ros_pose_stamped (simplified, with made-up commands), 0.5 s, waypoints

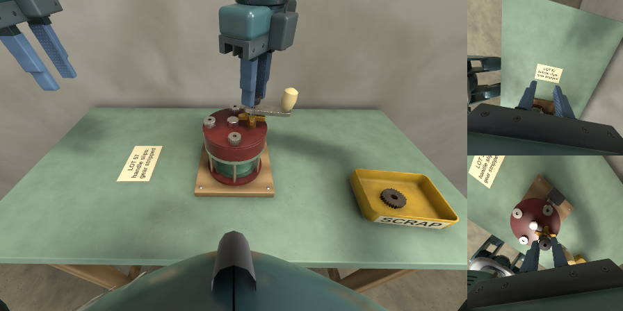R 405 -34 201, 0 0 -100, 79 -62 0, 24. L 406 276 232, 0 0 -100, 100 -1 0, 34. Base. Head 0 46. Camera 110 0 357, 70 0 -72, 0 -100 0
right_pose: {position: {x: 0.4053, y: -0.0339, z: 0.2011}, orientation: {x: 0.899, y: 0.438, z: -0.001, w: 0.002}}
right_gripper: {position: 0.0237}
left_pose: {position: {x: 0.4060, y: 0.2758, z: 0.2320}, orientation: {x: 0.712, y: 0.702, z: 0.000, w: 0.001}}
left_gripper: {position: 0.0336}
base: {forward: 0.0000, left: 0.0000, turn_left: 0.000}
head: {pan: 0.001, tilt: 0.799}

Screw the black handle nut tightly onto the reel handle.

right_pose: {position: {x: 0.4054, y: -0.0334, z: 0.1937}, orientation: {x: 0.899, y: 0.437, z: -0.001, w: 0.001}}
right_gripper: {position: 0.0000}
left_pose: {position: {x: 0.4060, y: 0.2757, z: 0.2320}, orientation: {x: 0.712, y: 0.702, z: 0.000, w: 0.001}}
head: {pan: 0.000, tilt: 0.797}
